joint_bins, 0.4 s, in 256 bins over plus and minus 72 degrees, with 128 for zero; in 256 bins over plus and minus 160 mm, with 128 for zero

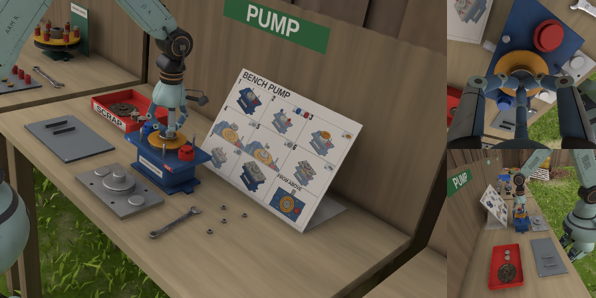R joints 10 20 108 2 45 169, 449 -83 131, 1 0 -100, -100 0 -1, 8, tips 0 -13 133, 11 6 132, -10 5 131. Torso joints 287. Base. Camera -324 -1022 758, 64 60 -48, 73 -68 12

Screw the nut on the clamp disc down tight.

128 128 128 128 128 110 20 128 124 130 133 130 130 124 131 130 128 128 128 128
